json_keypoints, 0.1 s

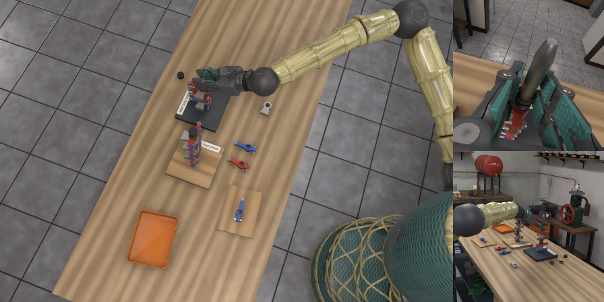R 969 -218 195, 87 -1 -49, -1 -100 0, 23. Camera 689 436 1364, 9 -36 -93, -94 -35 4
{"arm": {"points": [864.3, -216.9, 254.3, 968.8, -196.8, 195.0, 968.3, -239.6, 195.0]}}

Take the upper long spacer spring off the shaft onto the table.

{"arm": {"points": [864.5, -215.8, 291.9, 969.0, -206.9, 232.5, 968.7, -227.8, 232.6]}}
